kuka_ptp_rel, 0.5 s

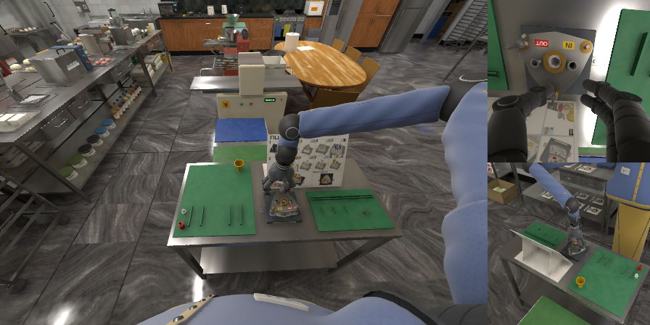R joints 92 40 -112 121 -71 -9 78, 605 -181 105, 0 0 -100, -1 100 0, 50, tips 0 -39 178, 15 34 178, -15 33 178. Torso joints 876. Base. Camera 137 -10 811, 68 -2 -73, -3 -100 0

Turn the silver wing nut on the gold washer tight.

PTP_REL {A1 -0.52, A2 -2.90, A3 1.09, A4 -3.49, A5 -0.26, A6 1.17, A7 -0.30}
GRIP(44.3)
SET_thumb({thumb_x 0.0, thumb_y 4.7, thumb_z -1.4})
SET_base({forward -0.1, left -0.1, turn_left -0.05})
